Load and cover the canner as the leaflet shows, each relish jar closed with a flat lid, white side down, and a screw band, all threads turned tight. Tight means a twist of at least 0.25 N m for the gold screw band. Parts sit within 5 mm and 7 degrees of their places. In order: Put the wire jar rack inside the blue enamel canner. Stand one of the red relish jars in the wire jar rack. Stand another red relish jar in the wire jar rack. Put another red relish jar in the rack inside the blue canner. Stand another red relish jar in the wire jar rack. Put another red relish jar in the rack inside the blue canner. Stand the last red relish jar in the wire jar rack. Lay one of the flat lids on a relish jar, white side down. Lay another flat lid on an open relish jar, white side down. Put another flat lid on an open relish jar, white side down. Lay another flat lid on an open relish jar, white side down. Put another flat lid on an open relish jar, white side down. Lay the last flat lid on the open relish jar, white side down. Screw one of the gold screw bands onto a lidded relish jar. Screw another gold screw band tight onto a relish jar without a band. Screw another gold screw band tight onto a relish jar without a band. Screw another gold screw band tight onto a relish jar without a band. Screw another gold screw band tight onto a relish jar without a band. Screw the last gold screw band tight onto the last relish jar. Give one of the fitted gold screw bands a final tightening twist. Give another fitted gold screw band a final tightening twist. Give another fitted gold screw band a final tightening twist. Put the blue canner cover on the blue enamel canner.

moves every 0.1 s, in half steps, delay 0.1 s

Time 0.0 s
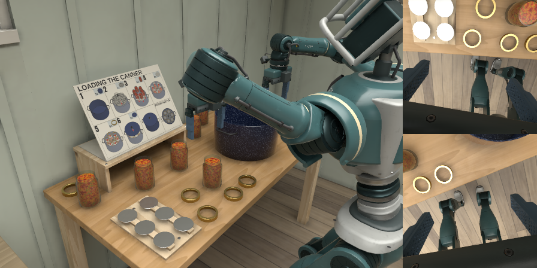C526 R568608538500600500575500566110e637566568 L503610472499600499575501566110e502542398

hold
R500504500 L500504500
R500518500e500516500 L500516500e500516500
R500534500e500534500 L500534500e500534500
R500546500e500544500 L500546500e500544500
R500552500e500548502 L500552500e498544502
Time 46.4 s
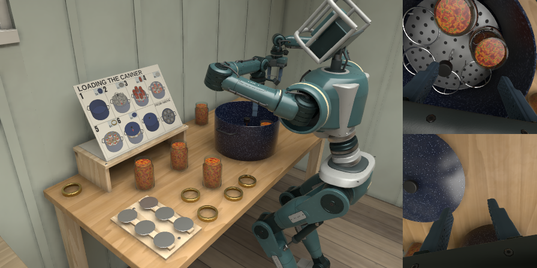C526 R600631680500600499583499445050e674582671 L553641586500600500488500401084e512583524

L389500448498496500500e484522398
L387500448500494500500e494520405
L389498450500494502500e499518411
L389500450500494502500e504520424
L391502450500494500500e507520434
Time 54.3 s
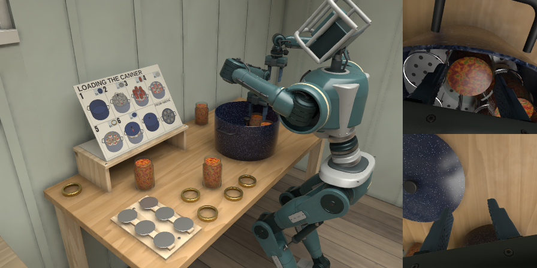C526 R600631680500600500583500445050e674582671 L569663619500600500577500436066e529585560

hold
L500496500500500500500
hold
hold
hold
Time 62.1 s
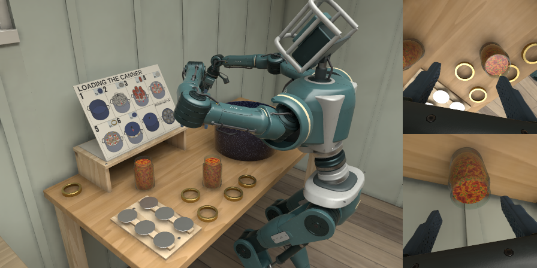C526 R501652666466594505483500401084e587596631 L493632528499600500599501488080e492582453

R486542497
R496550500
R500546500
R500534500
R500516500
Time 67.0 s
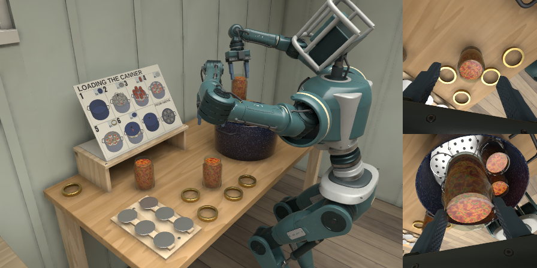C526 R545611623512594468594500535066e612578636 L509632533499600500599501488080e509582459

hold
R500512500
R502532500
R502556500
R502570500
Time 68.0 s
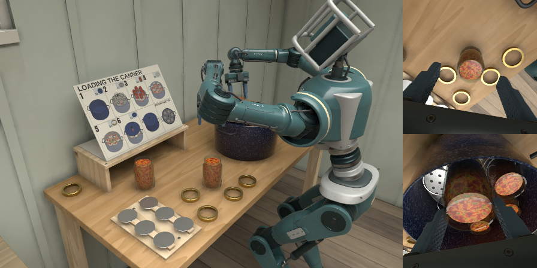C526 R545640623512594468594500535066e614590642 L509632533499600500599501488080e509582459

R502536498
R500516500
hold
hold
hold
hold
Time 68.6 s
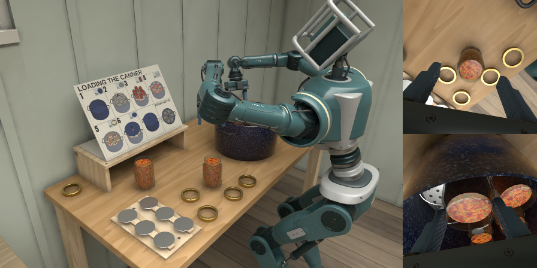C526 R546648623512594468594500535066e614594643 L509632533499600500599501488080e509582459

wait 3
R500512496
R499530494
R500544496
R500548498
R500538498
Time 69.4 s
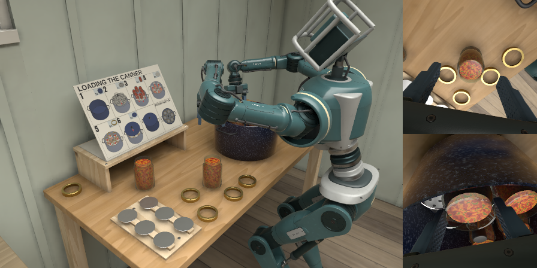C526 R545654622512594468594500535066e614597643 L509632533499600500599501488080e509582459

R500526500
R502510500
R502502500
hold
hold
R500496500
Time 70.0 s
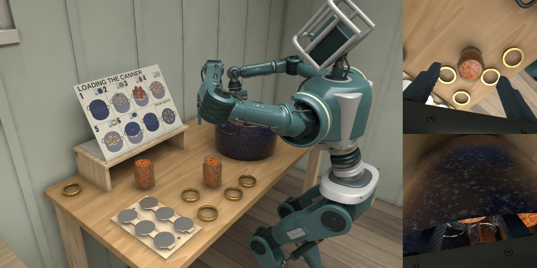C526 R545661622512594468594500535066e614600643 L509632533499600500599501488080e509582459

hold
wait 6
R500500500500500500514
hold
hold
hold
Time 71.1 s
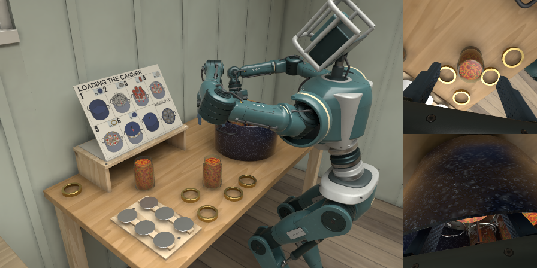C526 R545661622512594468594500535080e614600643 L509632533499600500599501488080e509582459

hold
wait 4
R502502500
hold
hold
R500496500 L500502500500498500500
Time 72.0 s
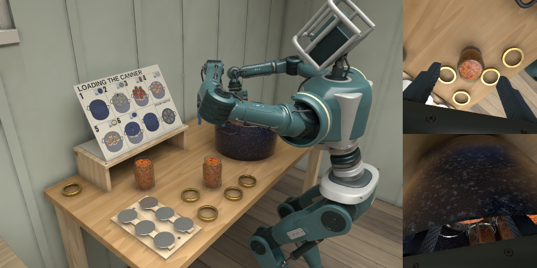C526 R546661622512594468594500535080e614600643 L509632533499600500599501488080e509582459

R500482500 L501508494500484500500
R500464500 L501520486500466498504
R500440500 L502534478500442498500
R502420502502502498500 L503544472500422500500
R513420513 L504550466500408500500e512520465
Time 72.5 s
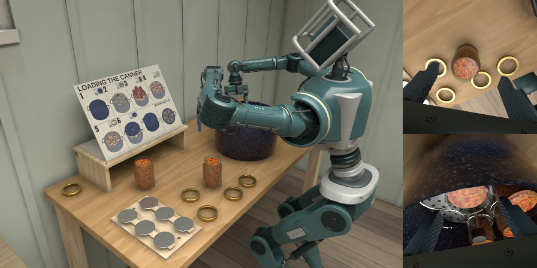C526 R546651622512594468594500535080e614597643 L509638529500600500598500522084e509584456

R528434523504504500500 L504554464502402500500
R552458544508508503500 L503550468502406502500
R572474564512512505500e587476529 L503548470500414500500
R585484573514514505500 L502538478500434500500
R590486578516516504500 L502526484500456500500
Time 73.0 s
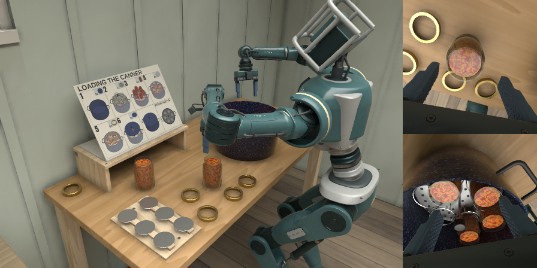C526 R559637633507597475596500528080e628589647 L510651521500600500547500588084e512592447

R592488580516516502500 L501512492500478500500
R592488578516516502500 L500502498
R594486580516516502500
R592486580516514502500e591504495
R587488575516514502500
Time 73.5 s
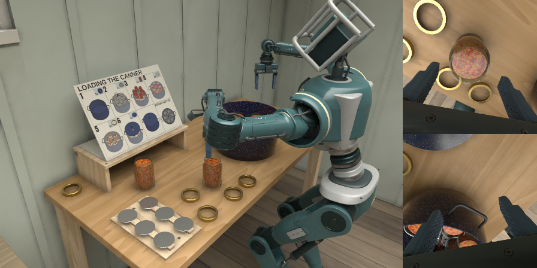C526 R588633658501600491599500511080e661589650 L511654519500600500534500594084e513594444

R579490569514514499500
R563492553512510499500
R542494537508506499500
R520496518
hold
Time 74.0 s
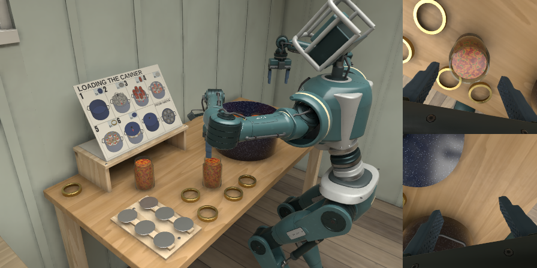C526 R603631670500600500600500503080e672592648 L511654519500600500534500594084e513594444

hold
hold
L500514498
L500530498
L500544498
L500548500
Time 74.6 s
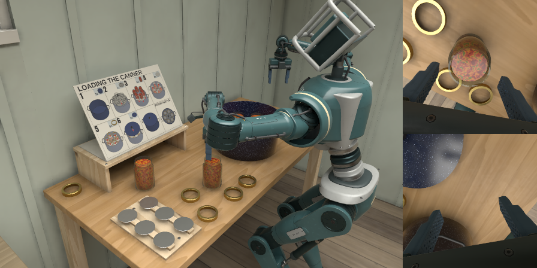C526 R603631670501600500600499503080e673592648 L511658519500600500534500594084e513595445

L500540500
L500526500
L500514500
hold
hold
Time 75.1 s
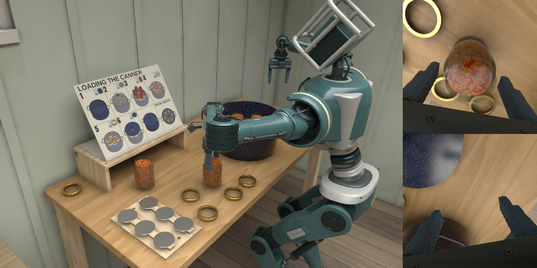C526 R603631670501600500600499503080e673592648 L511666519500600500534500594084e512597445

L500498500500500500472
hold
hold
hold
hold
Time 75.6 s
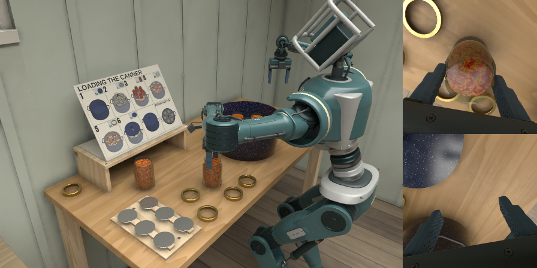C526 R603631670501600500600499503080e673592648 L511666519500600500534500594066e512597445

hold
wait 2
L500480502
L501454508
L505424527500498502500
L511400545500496502500
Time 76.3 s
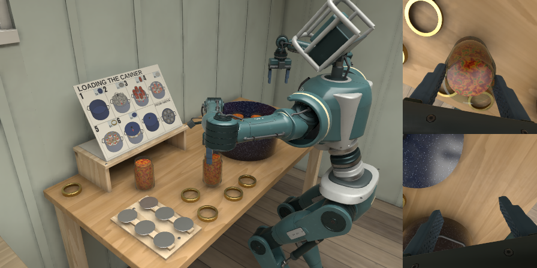C526 R603631670501600500600499503080e673592648 L511657521500600500533500594066e511594447

L514390562e482440556
L517392570502496500500e485434567
L518396574e493428572
L518398574500496502500
L518402580500494502500
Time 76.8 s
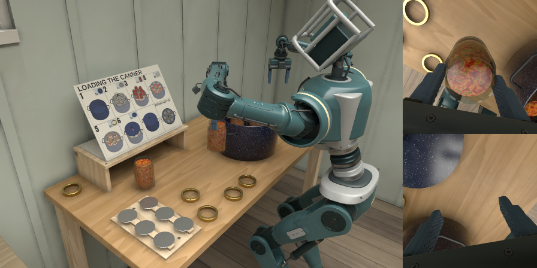C526 R603631670501600500600499503080e673592648 L515629540500600499530501595066e508576466

L521412591502494500500
L523432603502494500500
L526454613502494502500e519458611
L528476620502494502500e524468617
L528490622502494500500e528482618
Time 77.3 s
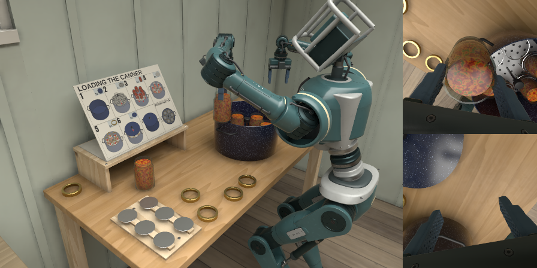C526 R603631670501600500600499503080e673592648 L522613569500600500524501597066e513564496

L527496623502492500500e534494620
L526498621500492500500e542504619
L523504609500494500500e543512607
L519516590502496500500e539518587
L512538562502496502500e522524557
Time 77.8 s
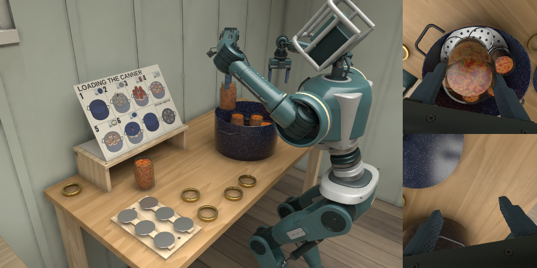C526 R603631670501600500600499503080e673592648 L529614598501600499518501598066e522564522

L504562535e503530530
L499582514e489532513
L496592502e481536504
L496592498e481536504
L498588500e485536507
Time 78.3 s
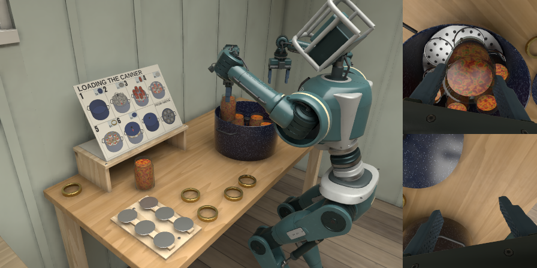C526 R603631670501600500600499503080e673592648 L530635605500600500517500599066e523573531

L498570500e489532507
L500548498e494522503
L500522498e498510502
hold
hold
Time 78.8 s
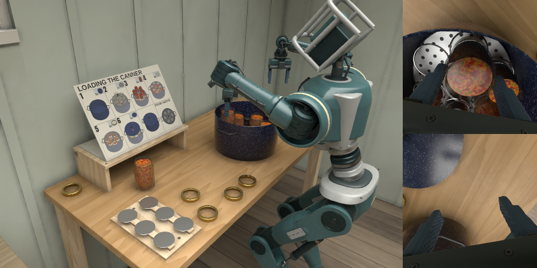C526 R603631670501600500600499503080e673592648 L530650605500600500517500599066e520580533

hold
L498514496
L497532494
L496546496
L498546500
L502538500e499516506
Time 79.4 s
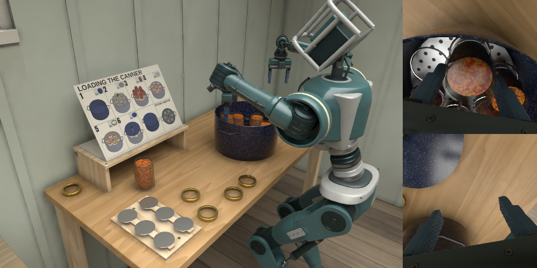C526 R603631670501600500600499503080e673592648 L529658604500600500517500599066e518585533

L500526500e500508502
L500510500e500504502
Le500502500
L502502498
hold
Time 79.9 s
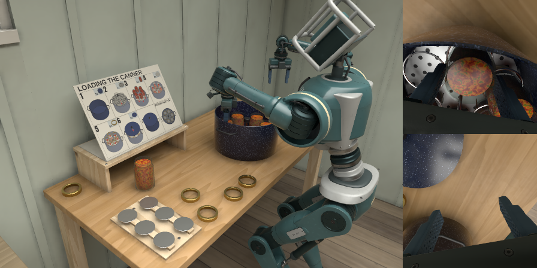C526 R603631670501600500600499503080e673592648 L529663604500600500517500599066e519587534

L500496500
hold
hold
hold
L500496500
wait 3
L500496500500500500514
L500500500
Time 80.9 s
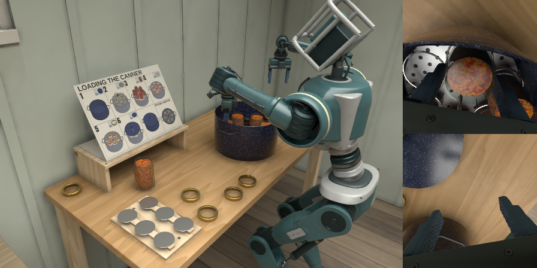C526 R603631670501600500600499503080e673592648 L530663604500600500517500599066e518587534

hold
hold
hold
hold
L500484498
L500464498
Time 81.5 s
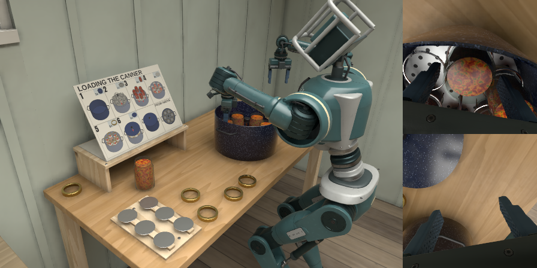C526 R603631670501600500600499503080e673592648 L529663604500600500517500599080e518587534

L500438500
L498422498
L493420491500498500500e504458480
L482434478500498500504
L462456458500498500500
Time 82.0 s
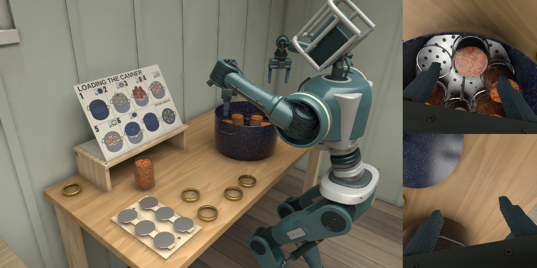C526 R603631670501600500600499503080e673592648 L528645603500600500516500599080e519577529

L442478440500496500500
L427494426500496500500e464494424
L418498415500496500500e465496416
L417502413500496500500e467504414
L417508413498494500500e472508417
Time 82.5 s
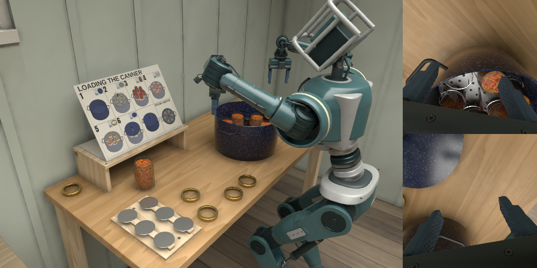C526 R603631670501600500600499503080e673592648 L510640584500600501513499599084e509576507

L417512413498494500500e478512419
L417514413500496500500e482516422
L417514413500496500500e488518426
L419514413498494500500e491520433
L417514413498494500500e494522437
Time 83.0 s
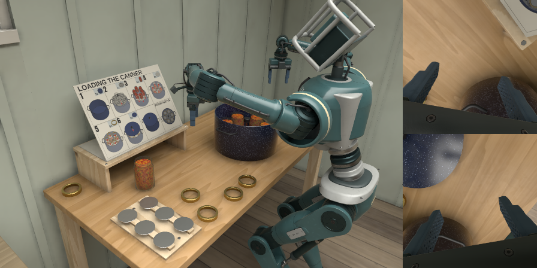C526 R603631670501600500600499503080e673592648 L487644560500600501508499600084e504580486

L416516415500496500500e498520443
L418516415500496500500e499520450
L418514415500494500500e501520456
L417516413500494500500e502520464
L418516415500496500500e501520474
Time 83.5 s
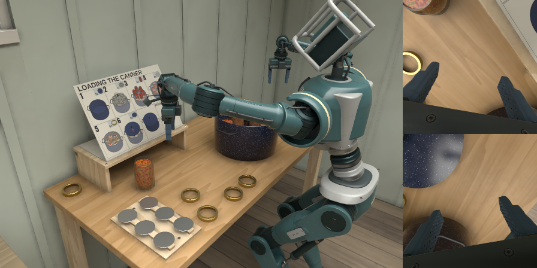C526 R603631670501600500600500503080e673592648 L464648536501600501503499600084e504586472

L424518420500496502500e498520482
L431520428500496502500e497518492
L449520448500496500500
L467518468
L485512486
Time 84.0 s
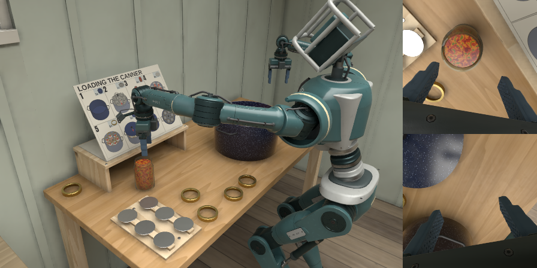C526 R603631670501600500600499503080e673592648 L446653517501600501500499600084e503591470

hold
L500500500
hold
L498502500
L497512494
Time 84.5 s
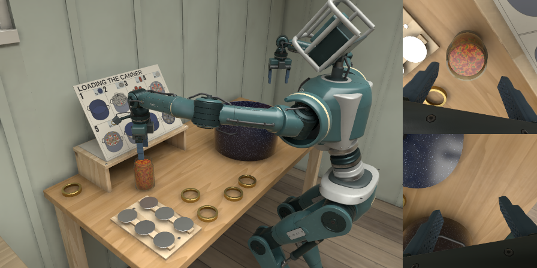C526 R603631670501600500600499503080e672592648 L444655516500600500500500600084e503591470

L493524489
L495538493
L498548498
L500542500
L500530500
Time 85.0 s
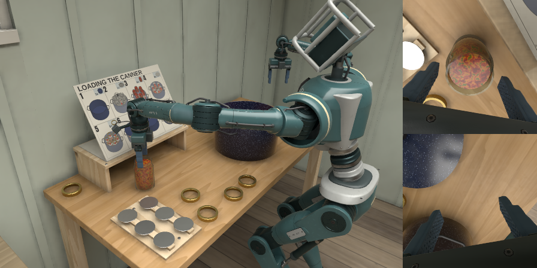C526 R603631670501600500600499503080e672592648 L443665514501600500500500600084e502596470

L500514500
L500504500
hold
L500500500500500500472
hold
hold
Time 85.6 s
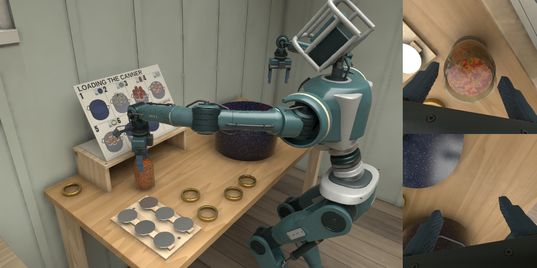C526 R603631670501600500600499503080e672592648 L443667514500600500500500600083e502596470

hold
hold
hold
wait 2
L502480502
L508460505498498500500e504476498
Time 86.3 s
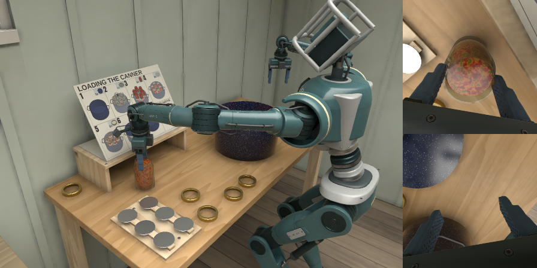C526 R603631670501600500600499503080e672592648 L443666514500600500500500600066e502596470

L526436521500496502500
L547422535500494502500
L567424547500494500500
L582432559500492500500
L588438563500490500500e510466497
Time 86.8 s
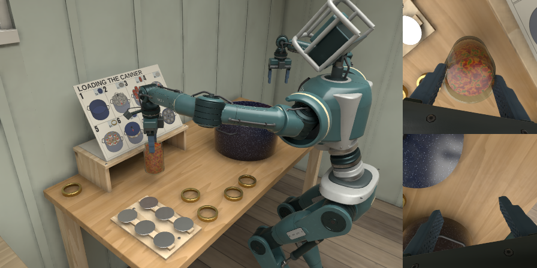C526 R603631670501600500600499503080e672592648 L458648524500600499494501600066e505587467

L588438563500490500500e509462507
L588438563500492500500e506464517
L588440561500492500500e506464523
L590438566500490500500e507462531
L588438563500490500500e508460537
